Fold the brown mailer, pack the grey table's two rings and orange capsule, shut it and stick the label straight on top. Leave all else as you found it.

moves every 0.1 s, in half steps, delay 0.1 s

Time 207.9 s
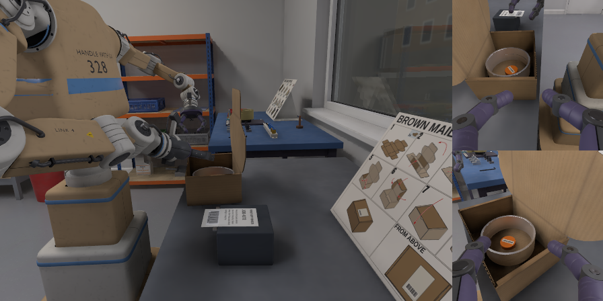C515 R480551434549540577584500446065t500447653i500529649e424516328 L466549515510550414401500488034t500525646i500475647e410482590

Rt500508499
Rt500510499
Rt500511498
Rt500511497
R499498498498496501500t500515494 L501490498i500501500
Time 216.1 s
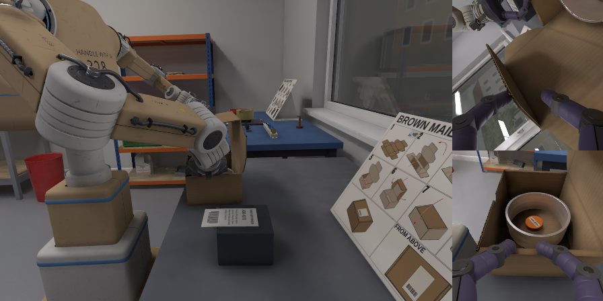C515 R485565437492552585600500510023t500478645i500517645e452507342 L490533488554520418539580545034t500524646i500473646e417497584

L496476499485504555500i500504501
L499478502485502555500i500506501
L501478504485500555500e519478501
L499480504485500555500i500503500e519478501
L500482513485498555500i500502500
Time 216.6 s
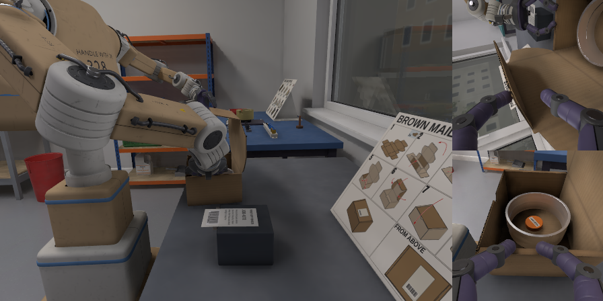C515 R485565437492552585600500510023t500478645i500517645e452507342 L489528489540531414495595532032t500524646i500475647e420490586

L499482525487498554500
L497484538486498552500
R498508494 L497488547486496552500
R507502494498500501500 L494494552488490551500
R515494494 L494500556488484551500
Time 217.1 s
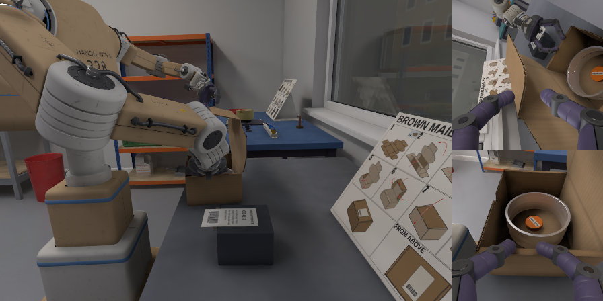C515 R485565437492552585600500510023t500478645i500517645e452507342 L489525498526535410449584518030t500524646i500477647e421485587

R519486492499498498500 L494504558488480551500
R518476491 L494504556489482549500
R515460464502502499500i500502500 L492504557489482549500
R512446434502510501500i500502500 L497506555489480549500
R516432414506522500500 L520518538489478549500
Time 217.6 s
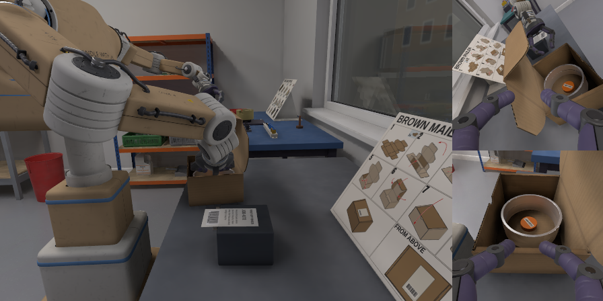C515 R489560434491553585599500510028t500477646i500522647e454503341 L487526513524537410414552499030t500524646i500477647e415481589

R524428412510530499500 L545532518491478546500
R544428429512524497500 L556538506492476544500
R562434457513510494500 L553538497495478539500
R578440490514496490500 L534528475499486523500
R582452516511488488500 L516516454
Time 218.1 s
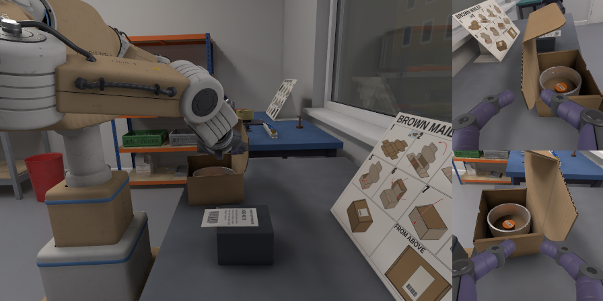C515 R500542415508546589600498492029t500477646i500523647e445496327 L498534519526540412403511477030t500524646i500477647e424487585

R549474538506492492500e556484550 L505512444e519514486
R509498554 L503510445500500500500e519512486
R490510559 L499504463
R489512555500500500500
R492504536
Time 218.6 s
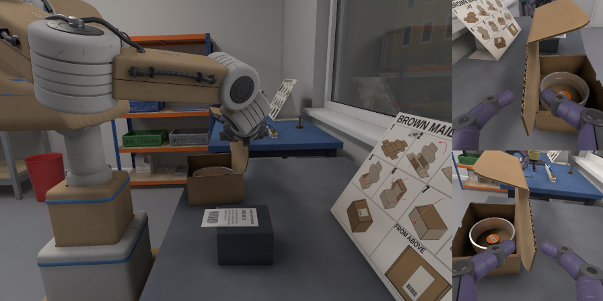C515 R510537425505541591600493497029t500477646i500523647e456495337 L501538507526541412403507475030t500524646i500477647e428491582

hold
R498498499
hold
hold
hold
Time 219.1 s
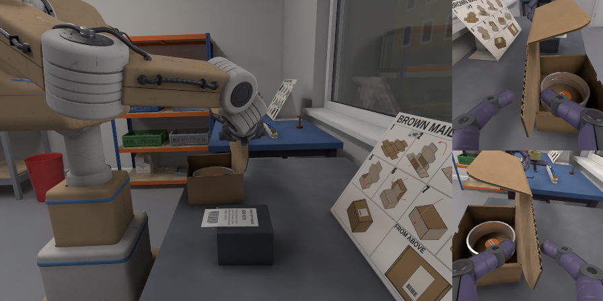C515 R510538430505541591600493498029t500477646i500523647e457497339 L501538507526541412403507475030t500524646i500477647e428491582

L497496497
hold
L497498497
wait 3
Rt500504501i500495500 Lt500494500i500505500
hold
Rt500504500i500495500 Lt500494500i500505500
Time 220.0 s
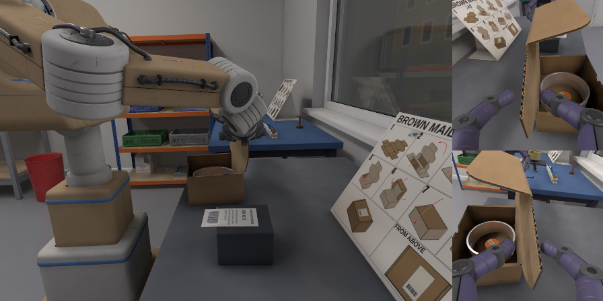C515 R510538430505541591600493498028t500478646i500522647e457497339 L501538507526541412403507475028t500522646i500478647e428491582

Rt500506500i500495500 Lt500494500i500505500
Rt500506500i500495500 Lt500494500i500505500
Rt500505500i500495500 Lt500494500i500505500
Rt500506500i500495500 Lt500494500i500505500
Rt500505500i500495500 Lt500494500i500505500
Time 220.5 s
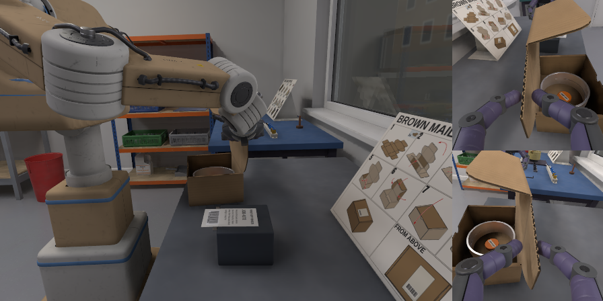C515 R510538430505541591600493498012t500486646i500515647e457497339 L501538507526541412403507475010t500512646i500486647e428491582

Rt500505500i500494500 Lt500494500i500505500
Rt500505500i500499500 Lt500499500i500505500
Rt500505497i500492496 Lt500498499i500502499
Rt500510494i500482491 Lt500490495i500513494
Rt500516490i500472484 Lt500482490i500523487
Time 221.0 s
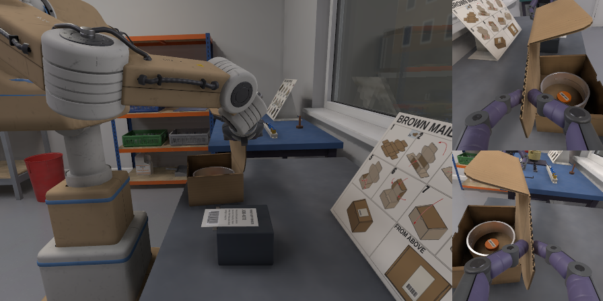C515 R510538430505541591600493498000t500494646i500511647e457497339 L501538507526541412403507475001t500508647i500490647e428491582

Rt500518490i500472484 Lt500478487i500530482
Rt500518490
L498496501
Lt500480489
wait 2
R483500499504516499500 L484498496498484499500
R469500501506532500500 L471498492494468500500
